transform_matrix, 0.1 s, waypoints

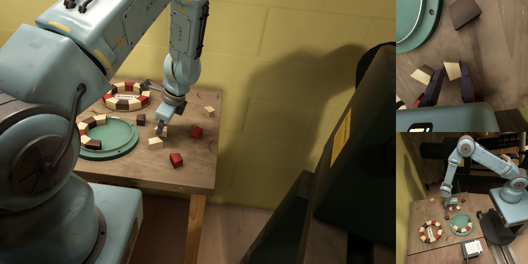R 546 -72 31, 3 25 -97, 99 -12 0, 35. Camera -157 -213 513, 81 4 -58, 11 -99 8
matrix: 0.114 0.993 0.030 0.546 0.960 -0.118 0.253 -0.072 0.255 0.000 -0.967 0.031; gripper: 0.035

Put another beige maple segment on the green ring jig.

matrix: 0.104 0.994 0.031 0.544 0.959 -0.108 0.262 -0.070 0.263 0.003 -0.965 0.028
